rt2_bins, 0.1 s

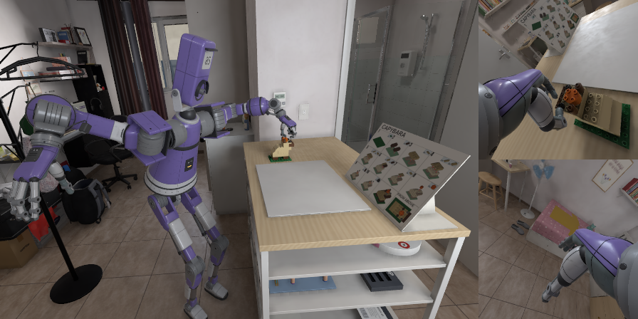R 209 -572 266, 0 0 -100, 54 -84 1, 96, tips 15 -12 123, 21 106 124, 4 106 125, -13 107 122. L 294 572 120, 0 1 -100, -100 8 0, 13, tips 17 -27 106, 17 -67 108, 6 -43 74, -10 -40 65. Base. Camera 894 -683 553, -57 73 -38, 80 60 -6

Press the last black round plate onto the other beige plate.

0 128 128 128 128 128 128 0 128 128 128 128 128 128 128 128 128 128 128 128 131 122 143 128 128 128 221 128 128 128 128 128 128 128 128 128 128 128 128 128 128 128
